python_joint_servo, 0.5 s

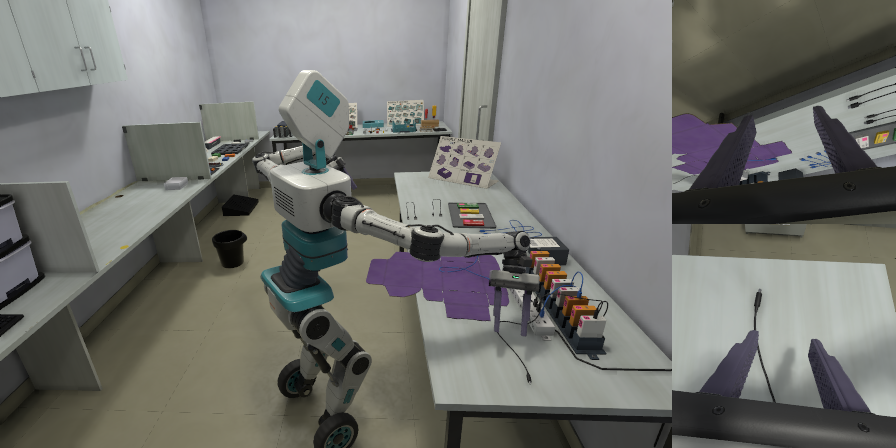R joints 82 80 -92 69 -114 102 123, 301 -711 90, -42 -36 -83, -70 71 5, 62. L joints 112 91 -101 115 -67 70 147, 427 330 212, 34 -47 -82, 82 58 0, 70. Torso joints 321. Base. Camera -564 -1269 860, 45 80 -40, 86 -51 -6
right.servo_j([1.435, 1.394, -1.611, 1.209, -1.991, 1.773, 2.150])
right.gripper.move(0.062)
left.servo_j([1.956, 1.595, -1.758, 2.000, -1.175, 1.226, 2.572])
left.gripper.move(0.070)
torso.move(0.321)
base.move(0.000, 0.000, 0.000)

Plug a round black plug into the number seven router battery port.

right.servo_j([1.340, 1.281, -1.693, 0.875, -2.108, 1.604, 2.045])
left.servo_j([1.958, 1.594, -1.755, 1.998, -1.173, 1.230, 2.574])
torso.move(0.320)
